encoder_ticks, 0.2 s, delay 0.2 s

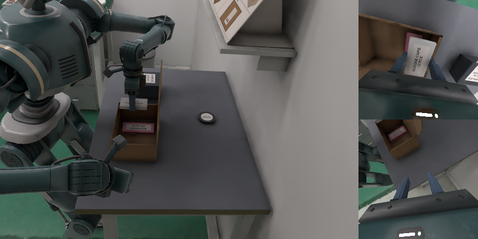R joints 36 90 -41 113 -52 67 -71, 367 -300 992, 7 67 -74, 99 -10 0, 46. L joints 77 34 -84 135 -99 97 -67, 278 88 939, 0 0 -100, -21 98 0, 55. Torso joints 400. Base. Camera 566 -784 1605, -10 77 -63, 98 19 8
2457,3071,1576,3334,1454,2811,1239,46,2925,2432,1087,3587,923,3147,1283,55,400,0,0,2048

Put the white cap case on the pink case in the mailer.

2456,3071,1576,3333,1455,2810,1238,46,2854,2402,1008,3498,797,3084,1237,54,400,0,0,2048
